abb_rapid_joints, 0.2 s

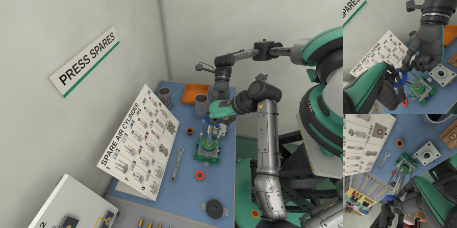R joints 61 50 -55 118 101 -63 145, 423 18 243, -1 100 -5, 0 -5 -100, 0, tips 15 37 124, 16 54 126, 7 43 69, -10 40 61, -21 39 55. L joints 76 44 -60 135 55 -97 63, 403 61 238, 0 0 -100, -97 26 0, 3, tips 18 -34 106, 19 -58 108, 6 -45 63, -10 -43 56, -22 -42 51. Torso joints 262. Base. Camera 426 465 729, 25 -63 -74, -96 -26 -10
T_ROB_R: MoveAbsJ [61.4,49.9,-55.1,117.6,100.8,-62.8,145.5], vmax, fine, tool0;
T_ROB_R: g_MoveTo 0.0;
T_ROB_R: Set_thumb [15.1,37.3,124.1];
T_ROB_R: Set_index [16.2,54.0,125.7];
T_ROB_R: Set_middle [6.6,43.4,69.2];
T_ROB_R: Set_ring [-9.5,40.1,61.5];
T_ROB_R: Set_little [-20.5,39.2,55.4];
T_ROB_L: MoveAbsJ [75.6,43.8,-59.7,134.5,55.0,-96.9,62.9], vmax, fine, tool0;
T_ROB_L: g_MoveTo 2.7;
T_ROB_L: Set_thumb [18.4,-33.7,106.3];
T_ROB_L: Set_index [19.3,-58.1,108.0];
T_ROB_L: Set_middle [6.2,-44.6,62.6];
T_ROB_L: Set_ring [-9.9,-43.0,55.7];
T_ROB_L: Set_little [-21.7,-41.5,51.0];
Set_torso [261.9];
Set_base [0.0,0.0,0.0];

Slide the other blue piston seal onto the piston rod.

T_ROB_R: g_MoveTo 0.6;
T_ROB_R: Set_thumb [16.6,50.7,119.3];
T_ROB_R: Set_index [18.7,40.7,120.0];
T_ROB_R: Set_middle [6.6,43.4,66.7];
T_ROB_R: Set_ring [-9.5,40.1,58.9];
T_ROB_R: Set_little [-20.5,39.2,53.7];
T_ROB_L: g_MoveTo 0.0;
T_ROB_L: Set_thumb [19.4,-39.7,103.3];
T_ROB_L: Set_index [20.3,-51.1,103.0];
T_ROB_L: Set_ring [-10.0,-43.2,55.3];
T_ROB_L: Set_little [-21.0,-40.7,51.8];
Set_base [0.0,0.1,0.0];
